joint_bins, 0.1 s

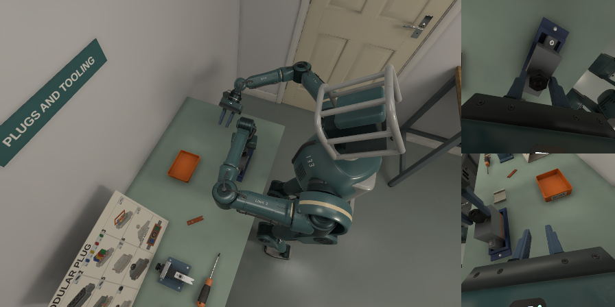R joints 73 57 -84 87 -48 53 -72, 520 -182 115, 13 80 -59, 99 -17 0, 29. L joints 84 5 -88 95 -96 92 10, 380 -62 104, -1 0 -100, -98 -18 1, 44. Torso joints 382. Base. Camera 257 521 1096, 15 -48 -86, -94 -33 2

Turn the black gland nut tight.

128 128 128 128 128 128 128 68 127 127 128 128 126 130 169 102 128 128 128 128
